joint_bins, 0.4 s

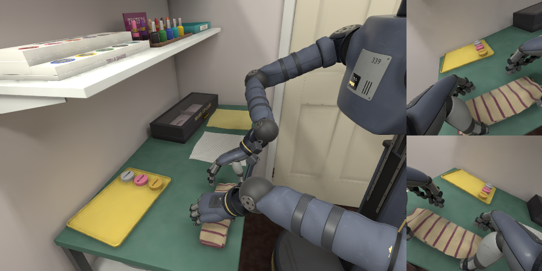R joints 67 10 -99 96 24 -80 117, 508 82 518, 9 25 -96, 97 -24 3, 79, tips 15 0 125, 21 93 125, 4 95 125, -12 95 122, -28 96 107. L joints 39 55 -58 102 56 -42 36, 540 202 517, -5 -31 -95, -97 23 -3, 79, tips 15 0 125, 21 -94 126, 4 -95 126, -12 -95 122, -28 -94 107. Torso joints 730. Base. Camera 524 623 1021, 8 -86 -50, -100 -6 -6

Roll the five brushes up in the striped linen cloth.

124 125 123 120 126 132 131 209 128 123 127 128 132 127 128 128 128 128 128 128 128 128 128 123 124 126 125 113 131 132 206 128 128 128 128 128 128 128 128 128 128 128 128 128 128 128 127 128 128 128
